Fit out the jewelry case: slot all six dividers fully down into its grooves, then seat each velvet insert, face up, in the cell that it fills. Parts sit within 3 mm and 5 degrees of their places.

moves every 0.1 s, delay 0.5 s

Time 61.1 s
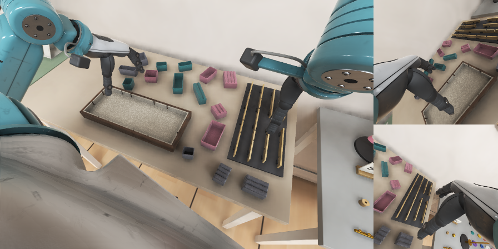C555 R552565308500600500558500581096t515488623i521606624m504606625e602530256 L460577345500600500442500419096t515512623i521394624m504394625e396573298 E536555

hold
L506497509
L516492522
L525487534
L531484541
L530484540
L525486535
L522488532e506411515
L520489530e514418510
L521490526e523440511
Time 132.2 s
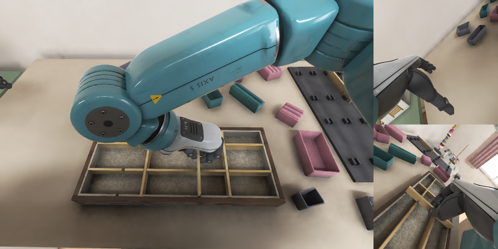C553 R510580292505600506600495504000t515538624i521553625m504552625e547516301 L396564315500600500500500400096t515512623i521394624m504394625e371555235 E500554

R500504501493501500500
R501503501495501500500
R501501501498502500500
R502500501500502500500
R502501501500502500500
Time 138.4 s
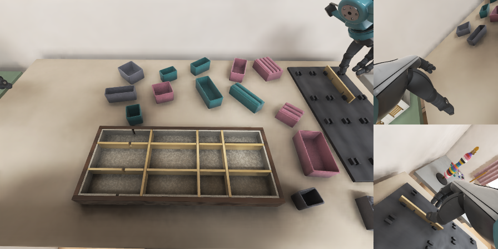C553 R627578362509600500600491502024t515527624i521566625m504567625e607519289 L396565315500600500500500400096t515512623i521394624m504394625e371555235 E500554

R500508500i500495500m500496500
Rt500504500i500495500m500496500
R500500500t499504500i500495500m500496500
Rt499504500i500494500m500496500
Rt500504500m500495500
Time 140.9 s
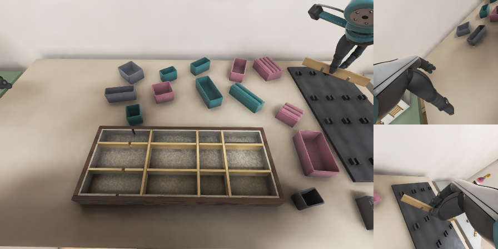C553 R604569352508600505585491551000t513538624i523550625m505555625e619514276 L396565315500600500500500400096t515512623i521394624m504394625e371555235 E500554

R463501483499480500500
R463500484500480501500
R463500484500480501500i503486494m500496498
R463500484500480501500t504521492i503485494m500498500
R462501484499480500500
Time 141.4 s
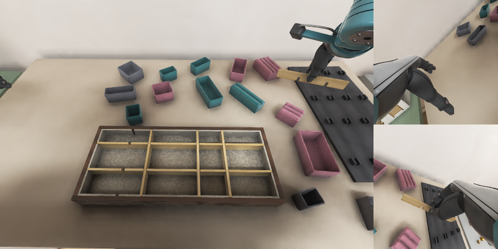C553 R584568344506600508560491579000t514538624i523550626m505555625e621511272 L396564315500600500500500400096t515512623i521394624m504394625e371555235 E500554

R463500484499479500500t501520492i499483493e494495505
R463500483500479500500e493493505
R463500483500480501500
R463500484500480501500t501519493
R463500484499480500500
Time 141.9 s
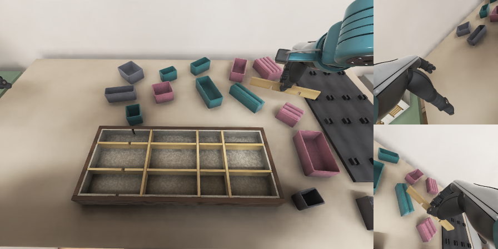C553 R564569335503600509528491596000t519538625i521552626m505552624e621511273 L396564315500600500500500400096t515512623i521394624m504394625e371555235 E500554

R463500484500480500500t500519493
R463500484500480501500
R463500484500480501500t499519492i503482492e484494511
R463500484499479500500
R463500484500479500500
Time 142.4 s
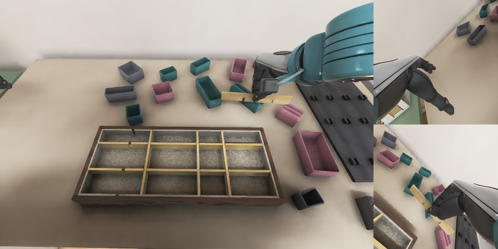C553 R542569325499600509487491599000t518538624i516553626m505551624e616509277 L396565315500600500500500400096t515512623i521394624m504394625e371555235 E500554

R463500484500480501500
R463500484500480501500t499520492i499484493m500496498
R462500484499480501500
R463500484500480500500e476497513
R463500484500480500500e474495512
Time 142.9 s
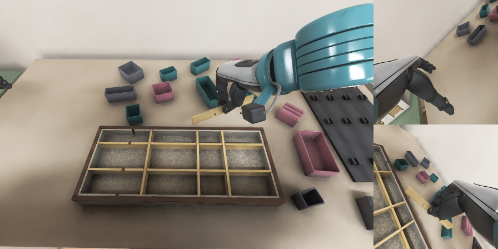C553 R522569317497600508451492587000t517538625i520552626m505553625e608506283 L396565315500600500500500400096t515512623i521394624m504394625e371555235 E500554

R463500484500479501500e472497511
R463500484500479501500
R463500484500480500500
R462499484500480500500t498519492
R463500484500480501500
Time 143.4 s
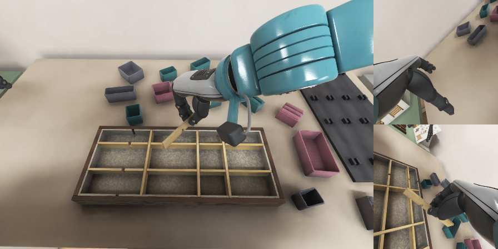C553 R502569308494600506423491563000t517538624i521551626m504553625e597505290 L396565315500600500500500400096t515512623i521394624m504394625e371555235 E500554

R464504485500480501500
R466507486500480501500
R474512489500483500500
R485515493500488500500
R494510497500493501500
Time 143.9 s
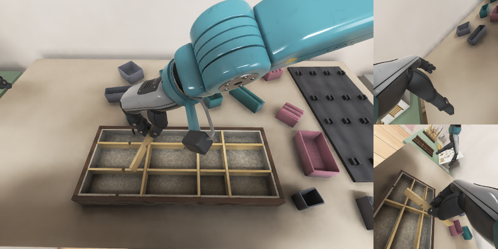C553 R484569300493600504406492534000t516538624i521551626m504553625e581504296 L396564315500600500500500400096t515512623i521394624m504394625e371555235 E500554

R498504500
hold
R500500500
R500500500499501500500
R500504501497503500500
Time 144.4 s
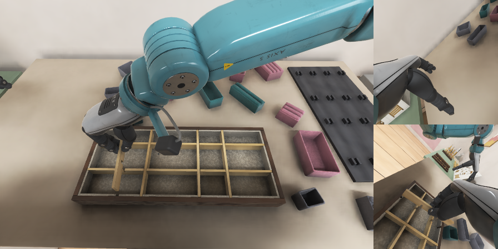C553 R469574293492600501400492502000t515537624i521551626m504553625e567510301 L396564315500600500500500400096t515512623i521394624m504394625e371555235 E500554

R499507502495505500500e497500500
R499509502495506500500e498503501
R499509502495506500500e498504501
R500509501496504500500e498504501
R500507500499502500500e499503501
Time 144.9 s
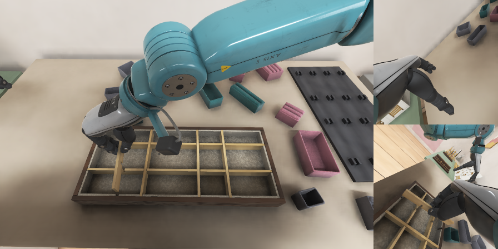C553 R469575293491600500400491501000t515537624i521551626m504553625e567512301 L396564315500600500500500400096t515512623i521394624m504394625e371555235 E500554

R500505499500502500500e500502501
R499502500500504500500e498496499
R499500500501505500500e498496499
R500500499501504500500
R500502500501500500500
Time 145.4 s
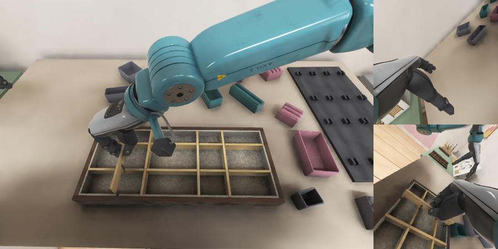C553 R468580294491599492401491511000t515537624i521551626m504553625e566514302 L396565315500600500500500400096t515512623i521394624m504394625e371555235 E500554

R500502502502497500500e498497499
R500504500504497500500
R500504500507498500500
R501503500505498500500
hold
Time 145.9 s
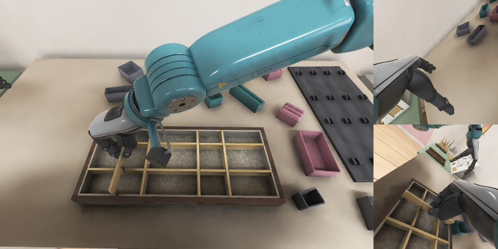C553 R468580293490599494402491517000t515537624i521551626m504554625e566513302 L396564314500600500500500400096t515512623i521394624m504394625e371555235 E500554

R502501501501498500500
hold
R501502500
R499502500500501500500
hold
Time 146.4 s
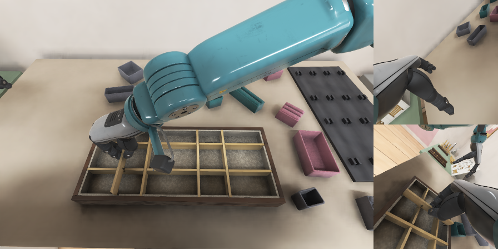C553 R468581294490600501401490512000t515537624i521551626m504554625e565512302 L396564315500600500500500400096t515512623i521394624m504394625e371555235 E500554

hold
hold
R500505500
R500510500500500499500
R500513500
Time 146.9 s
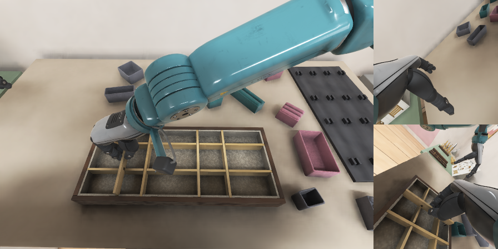C553 R468582293490600501401490511000t515537624i521551626m504554625e565512302 L396564315500600500500500400096t515512623i521394624m504394625e371555235 E500554

R500511500e496504501
R500506500
hold
hold
R500502500t500514495i499488495m500496498
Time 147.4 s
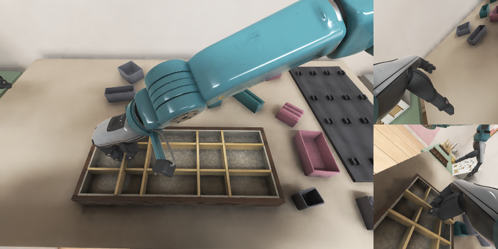C553 R468585293491600501401491511000t515537624i521551626m504554625e564514302 L396564315500600500500500400096t515512623i521394624m504394625e371555235 E500554

Rt500505499i500496499m500499500
R501502500t500499500i500501500m500501500
R501501500t500499500i500501500m500502500
R501495500t500498500i500502500m500502500
R501487499t500498500i500506501m500503500
R500475499t500495500i500509500m500506500
R499467500t500490500i500517499m500511500
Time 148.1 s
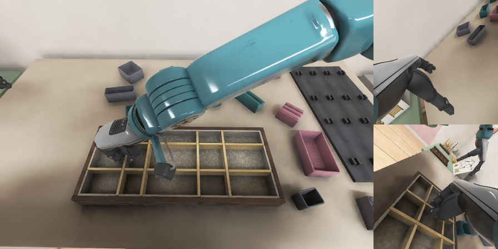C553 R468587293491600501401491511001t515537624i521551626m504554625e563514302 L396564315500600500500500400096t515512623i521394624m504394625e371555235 E500554

R499466501t500492500i500516499m500510500
R499470500t500496500i500509499
R499482499
R500494500i500499500
hold
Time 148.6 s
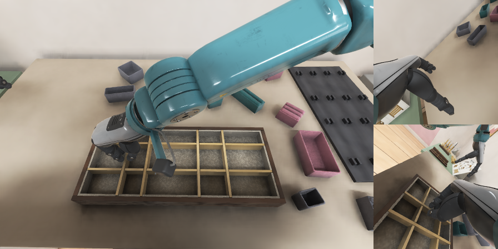C553 R469583293491600501401491511006t515534625i521553626m504557626e564510301 L396564315500600500500500400096t515512623i521394624m504394625e371555235 E500554

hold
B500501500
B500509499
B500523498
B500538498
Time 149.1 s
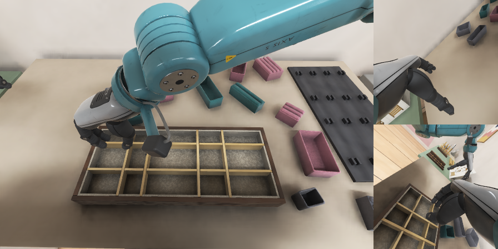C553 R468569293491600501401491511027t515526625i521568625m504568626e566504299 L396564315500600500500500400096t515512623i521394624m504394625e371555235 E500554

B500549498
B500555497
B500555496
B500549497
B500537498
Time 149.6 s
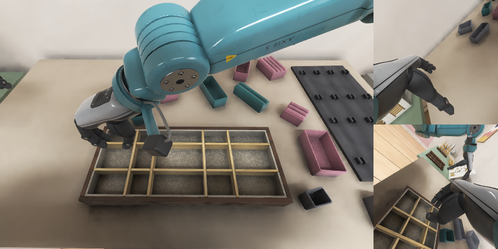C553 R468569293491600501401490511027t515526625i521568626m504568626e565504299 L396564315500600500500500400096t515512623i521394624m504394625e370555235 E500554

B500522499
B500508499
hold
hold
hold
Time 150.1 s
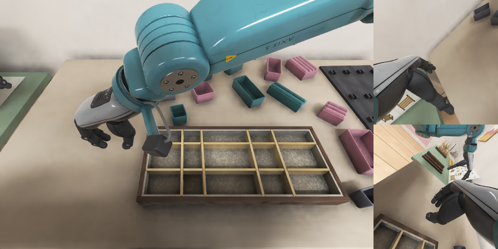C553 R468569293491600501401491511027t515526625i521568626m504568626e569504299 L397565315500600500500500400096t515512623i521394624m504394625e373555235 E500554

hold
hold
R511500512499508500500t500502500i500498500m500498500
R522500524499516500500t500504499m500499499
R530500533499522500500t501509498i500494499m500497499
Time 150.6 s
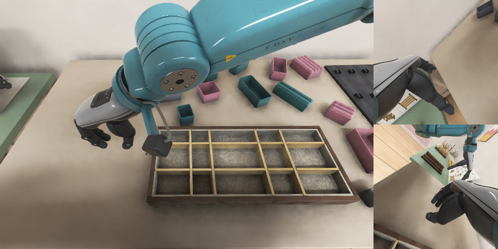C553 R468569293491600501401491511027t515526625i521568626m504568626e566504299 L396564315500600500500500400096t515512623i521394624m504394625e370555235 E500554

R533500536498525500500t500502500i500498500m500499500
R534500538498526501500t500505499i500496499m500498500
R535500538498526501500t500497501i500501501
R535500538499526500500i500501500m500499500e522500494
R535500538499526500500e517497493
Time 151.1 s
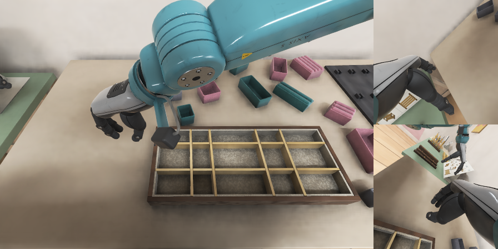C553 R474569300491600501404491526023t515528624i521566626m504567625e570503298 L396564315500600500500500400096t515512623i521394624m504394625e371555235 E500554

R535500538499526501500
R535500538499526501500
R535500538499526501500
R534500538499526501500
R534500538499526501500
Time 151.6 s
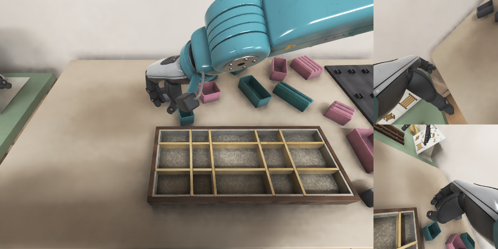C553 R491569318490600502424491564019t515530624i521564626m504565625e584503295 L396564315500600500500500400096t515512623i521394624m504394625e371555235 E500554

R535500538500526501500
R535500538500526501500
R535500538500526502500e499501501
R534500538500526502500
R534500537501526501500
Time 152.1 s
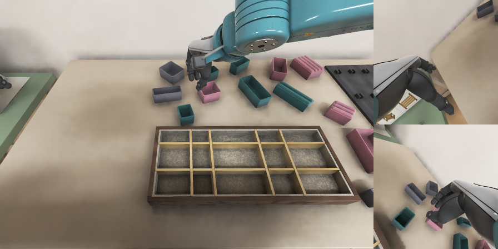C553 R511569340489599504467492594020t515529624i521564625m504564625e592504293 L396564315500600500500500400096t515512623i521394624m504394625e371555235 E500554

R534501537501526501500
R534500538501526502500
R534500538501526502500
R534500537501526501500
R534504537501526501500
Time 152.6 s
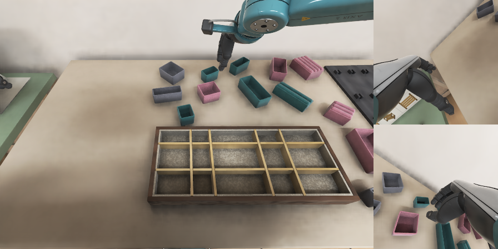C553 R529570361489599509514493599020t515529624i521564625m504564625e592506294 L396565315500600500500500400096t515512623i521394624m504394625e371555235 E500554

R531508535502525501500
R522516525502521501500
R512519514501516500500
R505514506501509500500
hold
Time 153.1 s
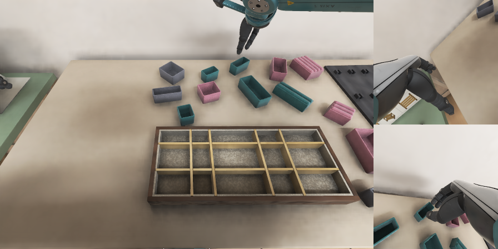C553 R548570381491599514559494581020t515529624i521564625m504564625e586511298 L396565315500600500500500400096t515512623i521394624m504394625e371555235 E500554

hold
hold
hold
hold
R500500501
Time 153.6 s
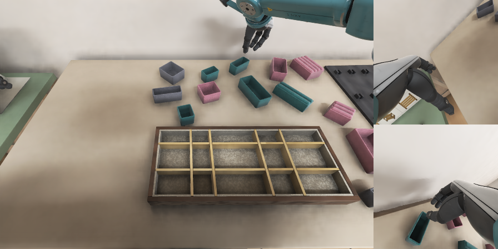C553 R556577390494598518580494560020t515529624i521564625m504564625e574520303 L396565315500600500500500400096t515512623i521394624m504394625e371555235 E500554

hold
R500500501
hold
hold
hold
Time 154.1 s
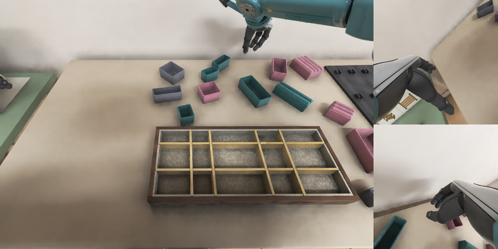C553 R556577390494598518579493560020t515529624i521564625m504564625e574520303 L396565315500600500500500400096t515512623i521394624m504394625e371555235 E500554

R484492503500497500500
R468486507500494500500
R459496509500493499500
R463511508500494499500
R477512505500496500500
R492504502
